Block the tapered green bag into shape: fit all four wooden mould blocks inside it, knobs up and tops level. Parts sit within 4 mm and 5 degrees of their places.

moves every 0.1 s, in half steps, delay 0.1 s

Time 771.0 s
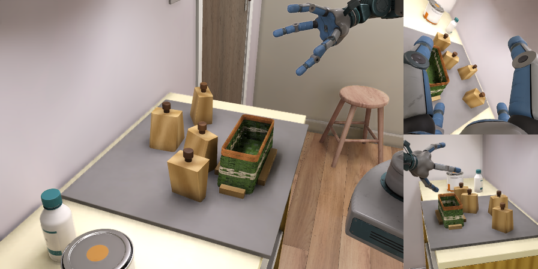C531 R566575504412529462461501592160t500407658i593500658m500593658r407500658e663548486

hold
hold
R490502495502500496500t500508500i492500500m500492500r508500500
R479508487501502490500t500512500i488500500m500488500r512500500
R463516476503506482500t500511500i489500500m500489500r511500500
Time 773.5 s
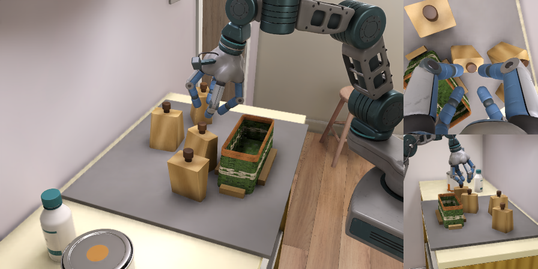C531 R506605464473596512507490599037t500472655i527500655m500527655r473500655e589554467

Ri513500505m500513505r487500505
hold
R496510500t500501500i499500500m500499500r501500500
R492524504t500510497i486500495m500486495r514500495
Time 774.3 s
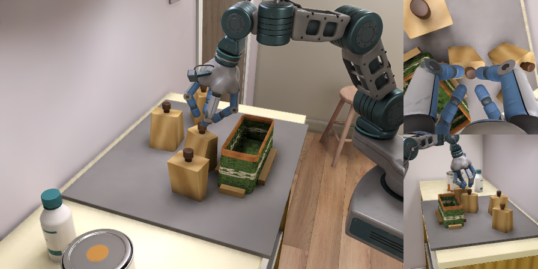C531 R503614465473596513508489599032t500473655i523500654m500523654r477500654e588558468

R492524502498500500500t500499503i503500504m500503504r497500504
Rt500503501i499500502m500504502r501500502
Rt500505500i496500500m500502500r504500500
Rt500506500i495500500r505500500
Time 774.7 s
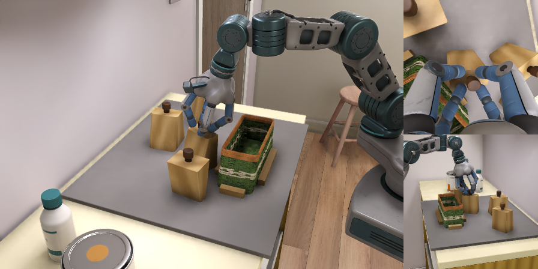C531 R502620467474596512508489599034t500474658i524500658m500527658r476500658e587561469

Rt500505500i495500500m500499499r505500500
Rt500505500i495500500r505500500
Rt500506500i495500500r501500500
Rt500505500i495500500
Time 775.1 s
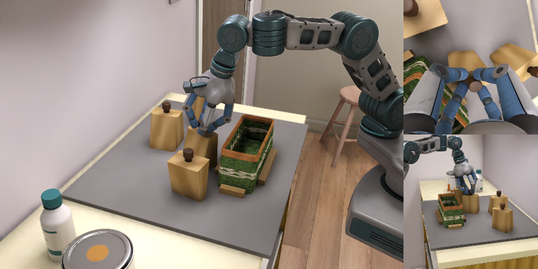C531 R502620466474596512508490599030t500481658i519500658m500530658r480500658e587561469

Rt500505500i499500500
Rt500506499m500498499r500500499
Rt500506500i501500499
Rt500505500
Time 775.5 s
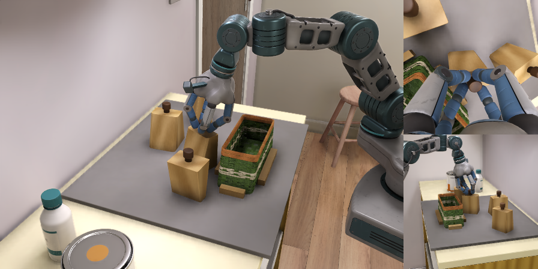C531 R502620466474596512508490599024t500488658i517500658m500530658r480500658e587561469

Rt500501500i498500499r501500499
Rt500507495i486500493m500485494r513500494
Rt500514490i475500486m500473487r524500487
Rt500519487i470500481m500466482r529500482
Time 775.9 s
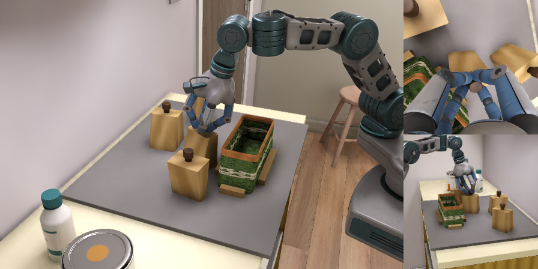C531 R502620466474596512508490599019t500492657i515500657m500530658r482500656e587561469

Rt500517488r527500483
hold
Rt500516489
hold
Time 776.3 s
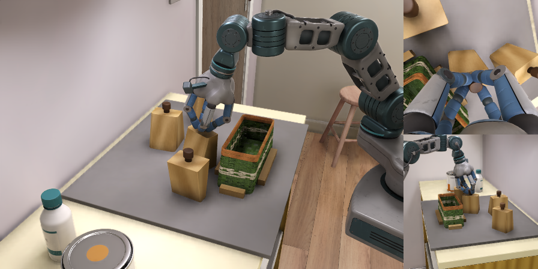C531 R501620466474596512508490599017t500493655i514500656m500529657r484500656e587561469

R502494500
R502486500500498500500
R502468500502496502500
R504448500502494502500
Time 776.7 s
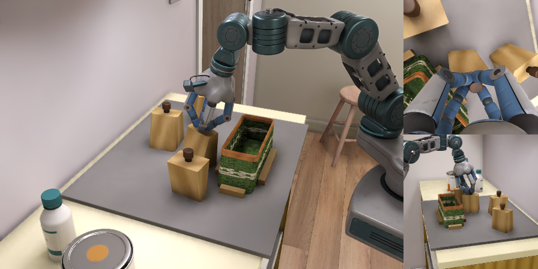C531 R502618466474596512507489599017t500493655i513500656m500529657r484500656e587560469

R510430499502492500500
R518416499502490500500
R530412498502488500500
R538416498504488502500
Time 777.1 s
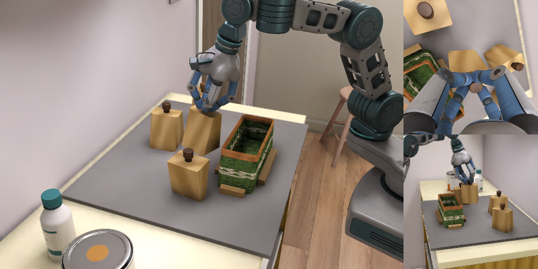C531 R504603466472595511501489599017t500493655i513500656m500529657r484500656e588554468

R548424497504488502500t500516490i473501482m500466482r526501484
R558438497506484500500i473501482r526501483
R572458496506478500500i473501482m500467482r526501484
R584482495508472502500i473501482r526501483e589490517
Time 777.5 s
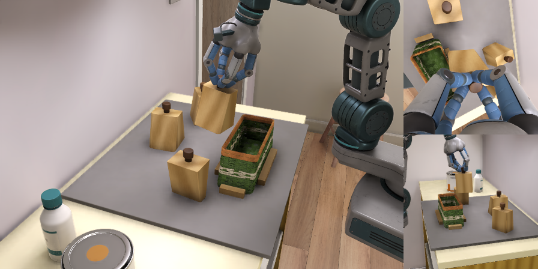C531 R515587465469595510489486598017t500493656i514500656m500529657r484500656e593546462

R590502503510468501500i473502482r526502484e607498546
R582516501508470502500i473502482r526502484e597508554
R562522496506476502500i473502482r526502484
R542520500504484500500i473502482r526502484
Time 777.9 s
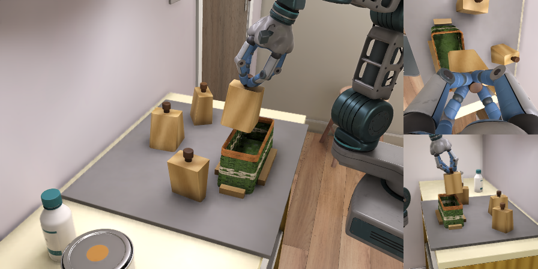C531 R532588465465593509469480593017t500493656i514500656m500529657r484500656e613545470

R526514500502490500500i473502482r526502484
Ri473502482r526502484
Ri473502482r526502483
R500498500t500515490i473502482r526502483
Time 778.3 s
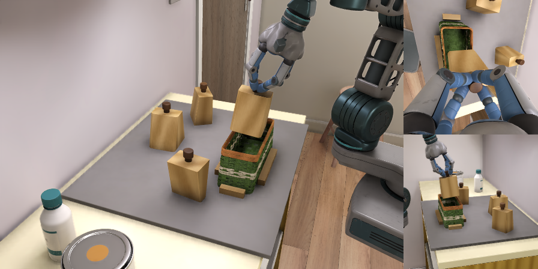C531 R537591465464593508463478590017t500493656i514500656m500529657r484500656e621547475

Ri473502482m500466481r526502483
Ri473502482r526502484
R500498500496502500500i473502482r526502484
R502500498490504503500i473502482m500467482r526502484
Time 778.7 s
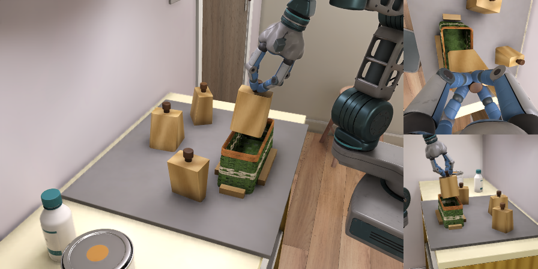C531 R537591465465593507463479591017t500493656i514500656m500529657r484500656e620547475

R504504498490504503500i473502482r526503484
R506508500i473503482r526503484
R502508498t500515491i473503482m500466481r526503484
R500508500i473503482r526503484
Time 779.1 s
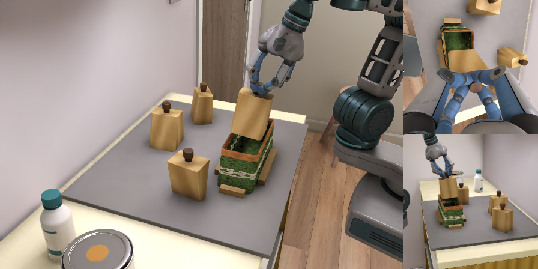C531 R537592464464593504466483592017t500493656i514500656m500529657r484500656e625548477

R500508502498500500500i473503482r526503484
R500508502498500498500i473503482r526503484
R502506502498500496500i473503482r526503484
R498504500496500496500i473503482r526503484
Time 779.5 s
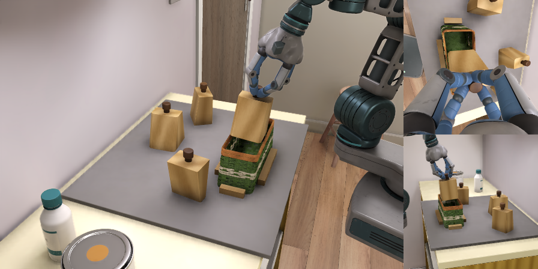C531 R537594464465594503465484592017t500493656i514500656m500529657r484500656e626548477

R494502502494500494500i473503482r526503484
R492504506494500494500i473503482r526503484
R492506508494500494500i473503482r526503484
R496506506496500496500i473503482r526503484
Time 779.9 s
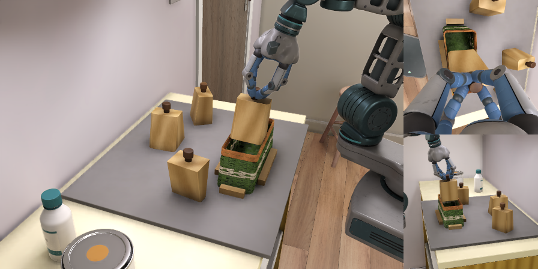C531 R536596465469595500465489593017t500493656i514500656m500529657r484500656e626547477

R496506506496500496500i473503482r526503484
R496508502496498496500i473503482r526503484
R496508504i473503482r526503484
R496506504498500498500i473503482r526503484
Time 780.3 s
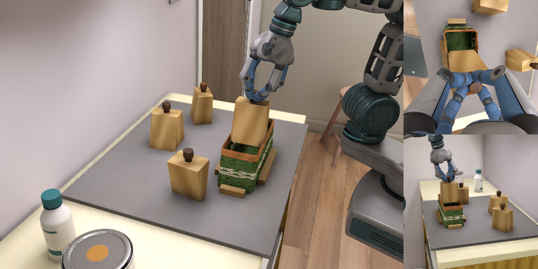C531 R535598466472596497464493593017t500493656i514500656m500529657r484500656e624546477

R496506502498500496500i473503482r526503484
R496504502498500498500i473503482r526504484
Ri473504482r526504484
Rt500514491i472504482r526504484
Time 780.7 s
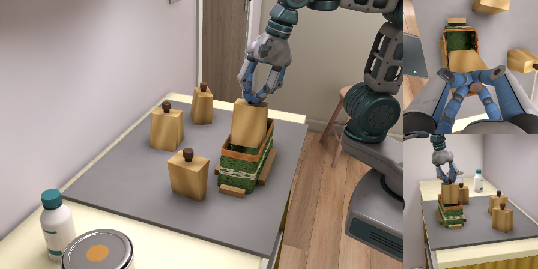C531 R534599467474596496464495593017t500493656i514500656m500529657r484500656e622545477

Ri472504482r526504484
Ri473504482r526504484
R500506496i472504482r526504484
R498514492500500498500i472504482r526504484
R493528482i472504482r526504484
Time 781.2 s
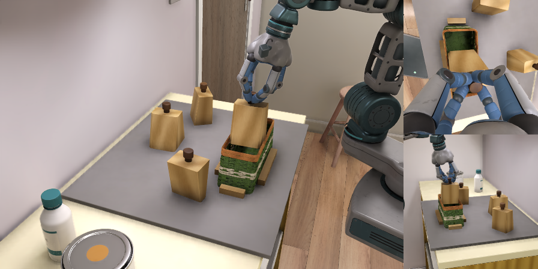C531 R534600466474596495464495593017t500493656i514500656m500529657r484500656e622545477

R488540475498500498500i472504482r526504484
R486548467i472504482r526504484
R486550461500500500500i472504482r526504484
R486546461t500514492i472504482r526504484
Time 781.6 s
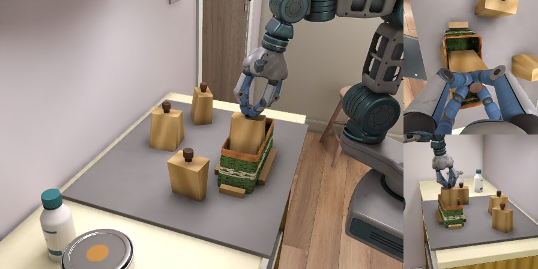C531 R532608462475597495464496593017t500493656i513500656m500529657r484500656e619545476

R486540463i472504482r526504484
R490530471i472504482r526504484
R493520478t500512493i476503485m500470484r522503487
R495510488t500505497i489502494m500487494r510502495
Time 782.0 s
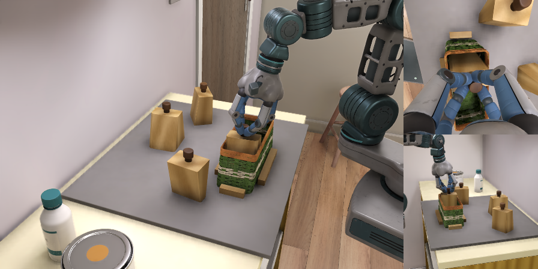C531 R529617454476597495464496593017t500493656i513500656m500529657r484500656e614545474

R498506494t500499500i501500500m500501500r499500500
R500504498t500497500i503500500m500503500r497500500
Rt500495500i504500500m500504500r496500500
Rt500478502i514500500m500512500r486500501
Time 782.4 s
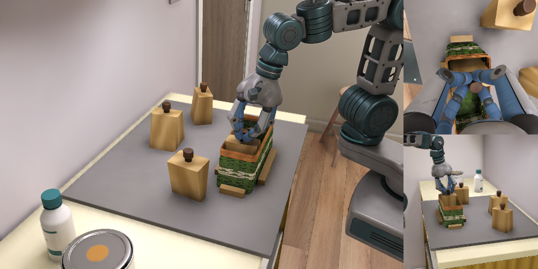C531 R528618452475597495464495593022t500491656i516500657m500531658r481500656e613545474

Rt500481501i515500500m500510500r484500501
Rt500487500i510500500m500504500r484500500
Rm500496500r497500501
Rm500492500r501500501
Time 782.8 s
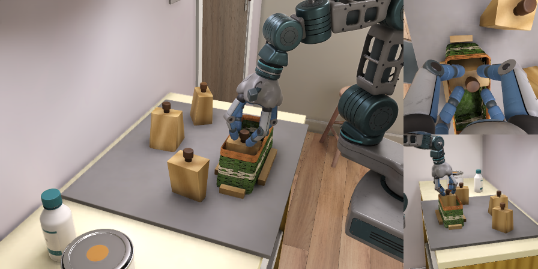C531 R528619452475597495464496593050t500471657i529500657m500541658r468500657e613545474

Rm500490500
R498496500t500495501i504500501m500497500r497500501
R498484502r495500501
R493468510r497500500
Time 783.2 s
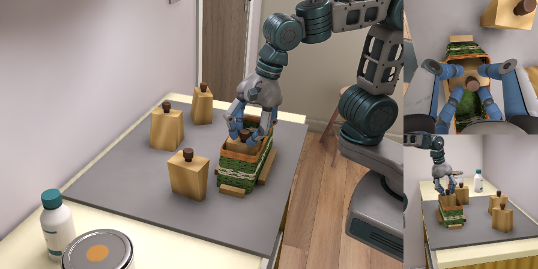C531 R528618452475597495464496593043t500470657i530500657m500532658r468500658e613545474

R479454523502498500500t500499500i502500500r500500499
R460450536504498500500
R437456550506498502500r501500500
R424466563508496502500
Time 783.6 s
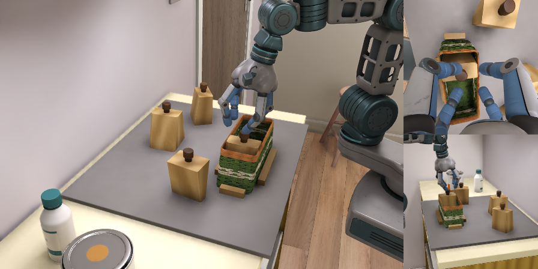C531 R524610457475597496463495593048t500466658i534500658m500534658r466500657e611545473

R418478569508496502500
R414488571508496504500
R414496573510496503500
R414500573510496503500
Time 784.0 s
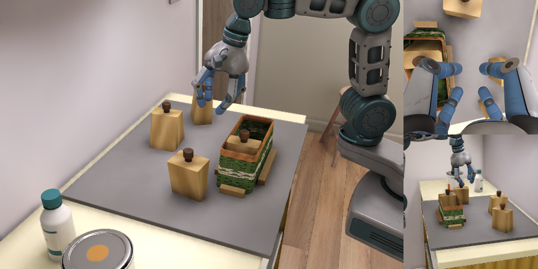C531 R507604471475597500461489591048t500466658i534500658m500534658r466500658e595546472

R414504573510498503500
R418510571510498503500
R424518565508496504500
R437522552508496502500
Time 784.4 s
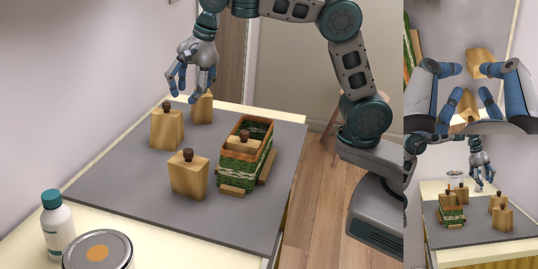C531 R489605487474596506458483589048t500466658i534500658m500534658r466500658e577552473

R456520537
R475512518
R490504509502500504500
hold
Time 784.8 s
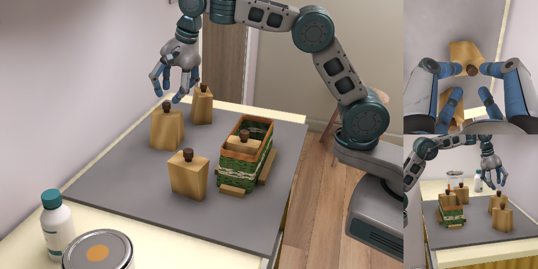C531 R479609495473596508457480588048t500466658i534500658m500534658r466500658e566559475

hold
hold
R498512500t500504500i495500500m500496500r505500500
R494524500t500506498i492500497m500492497r508500497
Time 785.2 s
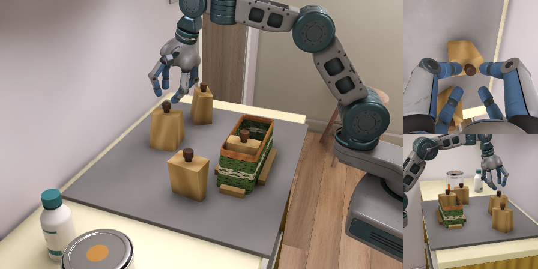C531 R479609495472596509457479588048t500466658i534500658m500534658r466500658e566558475

R490540503t500504500i496500500m500496500r504500500
R488546505t500505498i492500497m500492497r508500497
R488538505500500500500t500503501i498500501m500498501r502500501
R492526502t500503501i498500501m500497501r503500501
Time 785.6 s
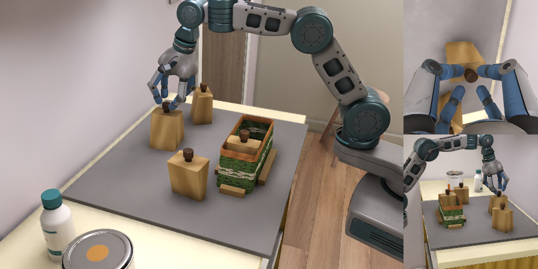C531 R477616496472596509457479588037t500472657i527500656m500528656r472500656e565560476

Rt500502501i499500502
R500502500t500505500i497500501m500497501r503500501
Rt500505500i496500500m500495500r504500500
Rt500505500i495500500m500495500r505500500
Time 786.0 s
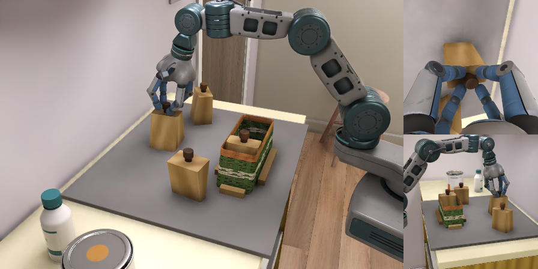C531 R476620496472596509457479588030t500476657i525500658m500525657r475500657e564560476

Rt500505500i495500500m500495500r505500500
Rt500500499i495500500m500495500r505500500
Rt500503499i498500499m500497499r503500499
Rt500511495i486500493m500486493r514500493
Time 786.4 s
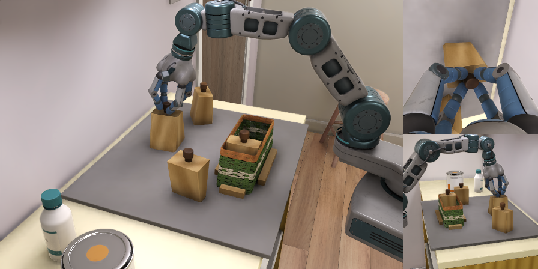C531 R476620496472596509457479588022t500479658i520500658m500520658r480500658e565560476

Rt500519490i475500485m500476485r524500485
Rt500522488i470500481m500470481r530500481
hold
Rt500520489
R500498500r528500482
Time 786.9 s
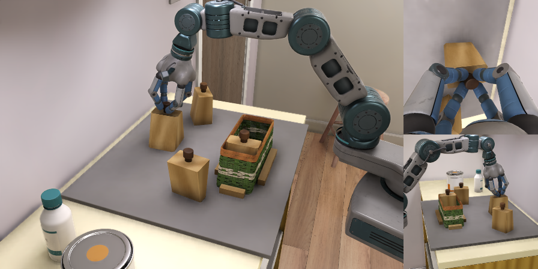C531 R476620496472596509457479588018t500481657i519500657m500518657r482500657e564560476

R500490500
R502478500502498500500
R502460500502492498500
R506448498502488498500
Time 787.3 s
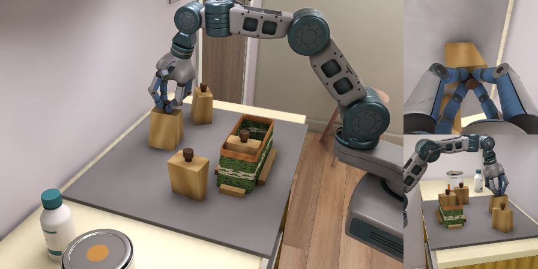C531 R476618496473596509457479588018t500481657i518500657m500518657r482500657e564560476

R510446495504480496500
R518452493506474496500
R523464491508468494500
R528474492508464492500
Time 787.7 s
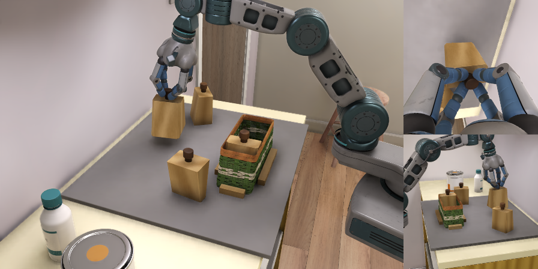C531 R478608495474596508444478580018t500481657i518500657m500518657r482500657e564560474

R529480490508464492500
R529480490508464492500
R529478488508462494500
R529480488506462494500
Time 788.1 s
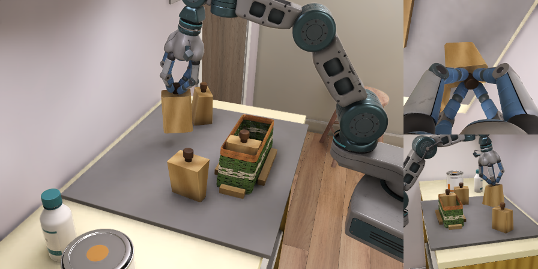C531 R484603493477597507424478561018t500481657i518500657m500518657r482500657e566557471

R530480492506462492500
R530480492506462492500
R529480486506462494500
R531480490506462494500
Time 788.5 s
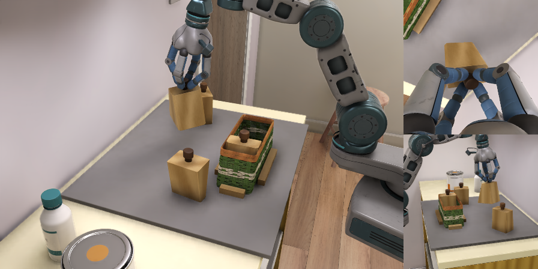C531 R490599491481598505409480536018t500481657i518500657m500518657r481500657e570554470

R532478494504462494500
R527480488504462492500
R529478490504462494500
R529478490504462494500
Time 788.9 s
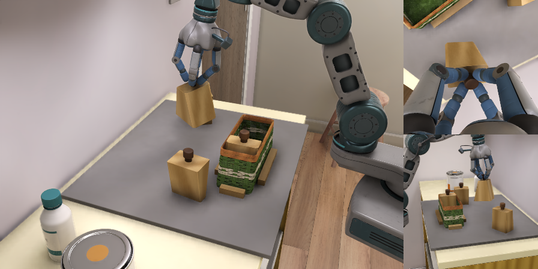C531 R496595489484599504402484508018t500481657i518500657m500518657r481500657e574552471

R529478490504462494500
R527480490504462494500
R529480488502462494500
R531478488502462494500
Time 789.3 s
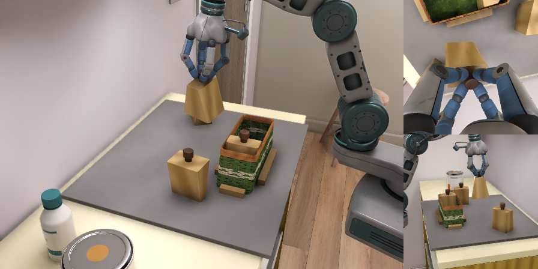C531 R502591487487599502403488479018t500481657i518500657m500518657r481500657e577551472

R529478490502462494500
R527480490502460494500
R527484490502460496500
R529488490502462496500
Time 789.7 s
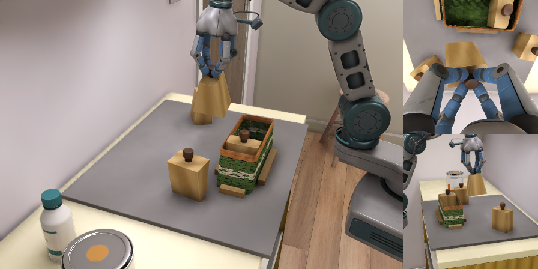C531 R508587484491600500412492452018t500481657i518500657m500518657r481500657e580551473

R529492490502462496500
R529496490500462494500
R527496490500462494500i472499482m500471481r528499482
R527496490500462496500i472499482r529499482
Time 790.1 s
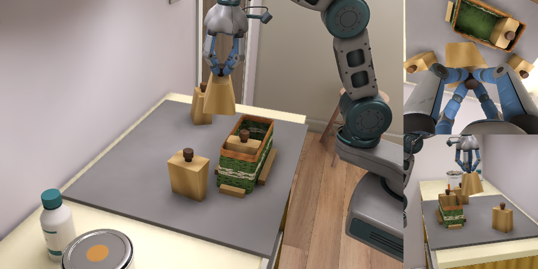C531 R514586482494600499429495429018t500481657i518500657m500518657r481500657e584550473

R529498490500462496500i472499482r529499482
R529498490500462496500i472499482r529499482
R527498490500460496500i472499482r529499482
R527498490498460496500i472499482r529499482
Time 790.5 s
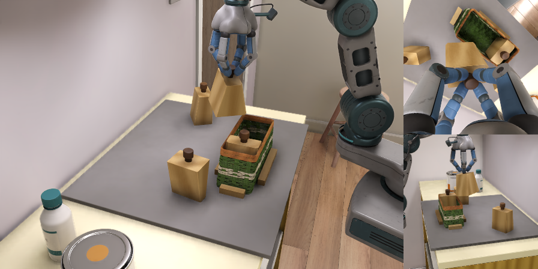C531 R520586480498600497452496412018t500481657i518500657m500518657r482500657e588549474

R527498490498462496500i472499482r529499482
R527498490498462498500i472499482r529499481
R529502490498462498500i472499482r529499481
R529504490498462496500i472498482r529498481
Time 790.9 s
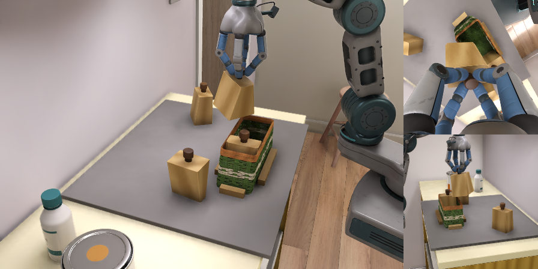C531 R526586478501600496479496402018t500481657i518500657m500518657r482500657e592548475

R527506490498460496500i472498482r529498481
R527508490496460496500i472498482r529498481
R527510490496462498500i472498482r529498481
R527510490496462498500i472498482r529498481
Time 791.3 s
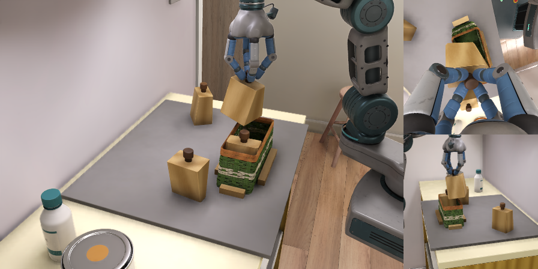C531 R532588476505600494509494401018t500481657i518500657m500518657r482500657e597547475

R525508490496464498500i472498482r529498481
R522506493496468498500i472498482r529498481
R518504495496478498500i472498482r529498481
R512504497498486500500i472498482r529498481
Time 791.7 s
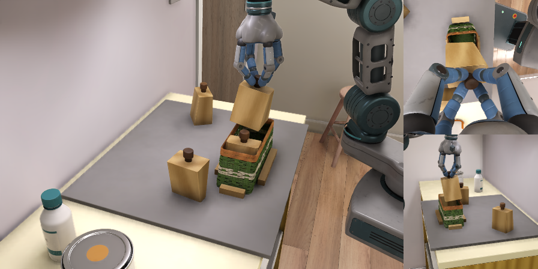C531 R538590474508599493534490406018t500481657i518500657m500518657r482500657e601546476

R506500498500492500500i472498482r529498481
Ri472498482r529498481
Ri472498482r529498481
Ri472498482r529498481
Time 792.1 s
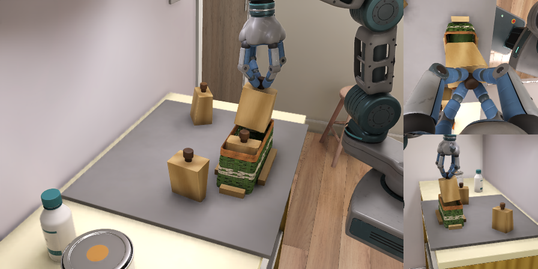C531 R539591473509599492541490409018t500481657i518500657m500518657r482500657e602546476

R500498500i472498482r529498481
R500500500i472498482r529498481
R500506498498500502500i472498482r529498481
R500510498i472498482r529498481
R502510500498500502500i472498482r529498481
